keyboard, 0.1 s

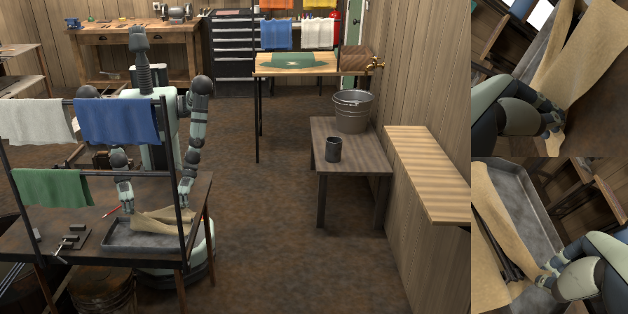R -445 922 1300, 2 100 -5, 30 -6 -95, 0, tips 11 36 103, 14 47 106, 2 45 105, -10 39 102. L -260 965 1389, -3 99 -11, 28 11 95, 0, tips 15 -40 104, 18 -46 106, 5 -36 104, -10 -38 102. Base. Camera 1724, -2 47 88, 100 4 0

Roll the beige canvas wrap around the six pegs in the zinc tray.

-
